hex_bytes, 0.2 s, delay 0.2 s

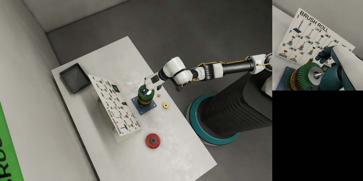R 106 847 331, 1 100 0, -94 1 -33, 68, tips 15 5 124, 23 88 125, 6 88 125, -10 40 66, -22 39 59. Base. Camera 1145, 2 93 37, 100 -2 0

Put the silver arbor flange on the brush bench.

7E580C8F77F380D7F748E800800800800800800800800800800800800800800800800800800
